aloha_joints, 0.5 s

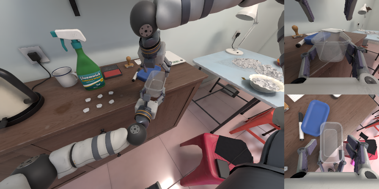R joints 157 36 52 113 -86 -86 -71, 448 -259 112, 30 -42 -86, -71 -70 10, 88. L joints 73 1 88 100 -33 53 83, 415 -235 27, 71 -71 -3, -71 -71 0, 78. Torso joints 386. Camera 132 -35 347, 63 -30 -72, -44 -90 0
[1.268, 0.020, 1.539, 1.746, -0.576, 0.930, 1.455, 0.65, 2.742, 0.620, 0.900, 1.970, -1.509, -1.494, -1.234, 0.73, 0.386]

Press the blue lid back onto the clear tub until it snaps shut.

[1.268, 0.020, 1.539, 1.745, -0.576, 0.930, 1.455, 0.57, 2.618, 0.599, 0.894, 1.562, -1.408, -1.441, -1.445, 0.93, 0.386]
